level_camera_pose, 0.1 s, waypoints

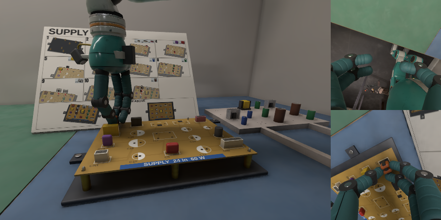R -101 92 292, -1 100 0, 22 0 98, 5, tips 0 -12 145, 12 14 147, -12 5 146. L -355 -54 17, -1 100 0, 89 1 46, 43, tips 0 31 130, 12 -29 130, -12 -29 131. Base. Head -11 15. Camera 148, 0 26 97, 100 0 0
R475523323499600500522500598005t500500500i500500500m500500500 L411486254499600500589501546043t500500500i500500500m500500500 B500500500 E500500

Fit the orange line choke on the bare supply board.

R475523323500600500521500598002t500501500i500499500m500500499 L411486254500600501589499546042 E499500
